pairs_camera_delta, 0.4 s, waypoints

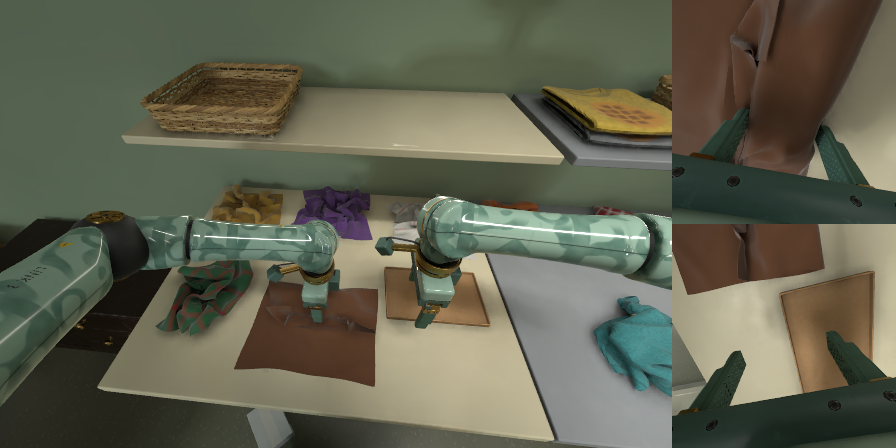R 163 148 521, 0 70 72, 9 -72 69, 90. L -37 180 618, 1 69 72, 10 -72 69, 74. Base. Head 6 46. Camera 1406, 0 -70 -72

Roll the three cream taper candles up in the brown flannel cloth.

R: position x=+0 y=+0 z=+0 | L: position x=+0 y=-5 z=-6 rotation rx=-0.1 ry=+0.0 rz=-0.1
